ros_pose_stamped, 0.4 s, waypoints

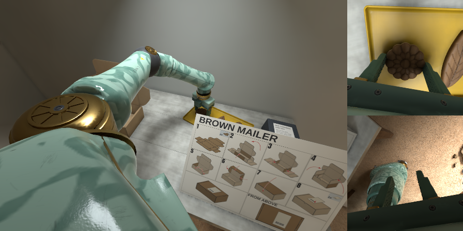R 361 -281 182, 1 0 -100, 0 -100 0, 45. L 565 457 29, 13 2 -99, 13 -99 -1, 74. Base. Head 57 45. Camera 126 69 558, 38 60 -70, 84 -54 0
right_pose: {position: {x: 0.3613, y: -0.2808, z: 0.1822}, orientation: {x: 1.000, y: -0.001, z: 0.007, w: 0.002}}
right_gripper: {position: 0.0448}
left_pose: {position: {x: 0.5646, y: 0.4571, z: 0.0288}, orientation: {x: -0.995, y: -0.066, z: -0.068, w: 0.007}}
left_gripper: {position: 0.0738}
base: {forward: 0.0000, left: 0.0000, turn_left: 0.000}
head: {pan: 0.999, tilt: 0.779}

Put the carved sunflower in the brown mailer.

right_pose: {position: {x: 0.3609, y: -0.2813, z: 0.1824}, orientation: {x: 1.000, y: -0.001, z: 0.007, w: 0.002}}
left_pose: {position: {x: 0.5266, y: 0.4579, z: 0.0945}, orientation: {x: -0.993, y: -0.091, z: -0.069, w: 0.010}}
left_gripper: {position: 0.0582}
